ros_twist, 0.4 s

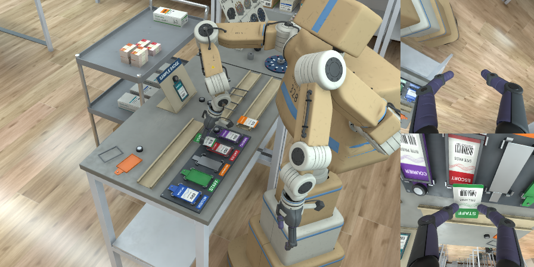R 337 -292 69, 19 -18 -96, 67 75 -1, 35, tips 0 -25 146, 0 28 147. L 325 332 226, 0 0 -100, 22 98 0, 53, tips 0 35 146, 0 -35 147. Base. Camera 767 893 1204, -25 -71 -66, -94 33 0

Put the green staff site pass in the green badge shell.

right_twist: {linear: {x: 0.125, y: 0.231, z: -0.004}, angular: {x: -0.08, y: -0.10, z: -0.17}}
right_gripper: {position: 0.021}
right_thumb: {thumb_x: 0.000, thumb_y: 0.000, thumb_z: 0.000}
right_index: {index_x: 0.000, index_y: 0.000, index_z: 0.000}
left_twist: {linear: {x: -0.001, y: 0.002, z: -0.001}, angular: {x: 0.00, y: 0.00, z: 0.00}}
left_gripper: {position: 0.053}
left_thumb: {thumb_x: 0.000, thumb_y: 0.000, thumb_z: 0.000}
left_index: {index_x: 0.000, index_y: 0.000, index_z: 0.000}
cmd_vel: {linear: {x: 0.000, y: 0.000}, angular: {z: 0.000}}
